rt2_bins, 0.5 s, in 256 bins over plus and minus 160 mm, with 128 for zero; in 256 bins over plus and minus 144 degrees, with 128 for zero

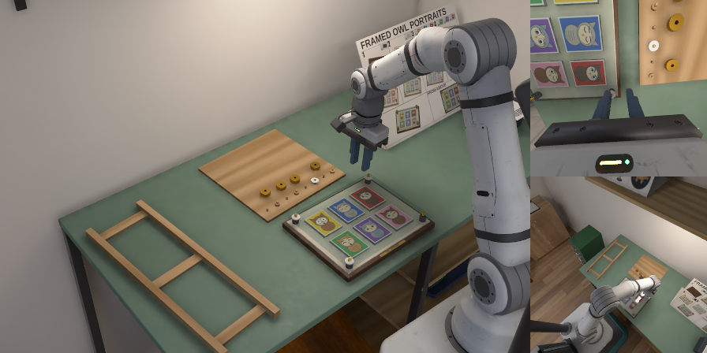R 549 -103 82, 1 0 -100, 100 9 1, 26. Base. Camera -319 810 1032, 63 -46 -63, -58 -81 0

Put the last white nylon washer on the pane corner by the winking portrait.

0 177 184 119 128 128 136 194 128 128 128
